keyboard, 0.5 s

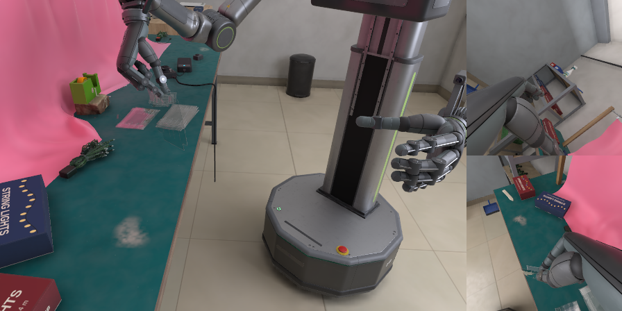R -170 302 792, 59 81 -4, -66 45 -59, 0, tips 18 47 149, 19 64 150, 7 53 77, -12 50 68, -26 49 62. L 242 243 465, -100 -2 -5, -5 11 99, 114, tips 18 13 147, 25 -124 148, 5 -124 149, -15 -125 145, -33 -123 122. Camera 1232, 2 52 85, 100 -3 0

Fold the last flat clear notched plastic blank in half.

R> a5 f5 s6
